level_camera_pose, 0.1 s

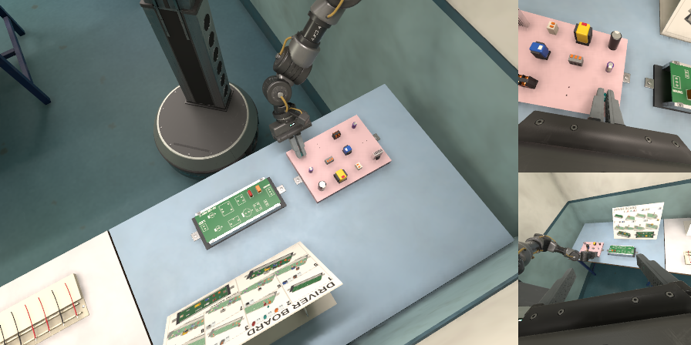R -443 425 587, 68 56 -47, -61 9 -79, 110. L 55 997 442, 32 76 -57, -88 0 -48, 5. Camera 1037, -7 93 36, 100 7 0
R389606397568556453439509421110 L514749360532576443412500452005

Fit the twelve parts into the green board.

R389606397568556453439509422110 L514749360532576443412500452000
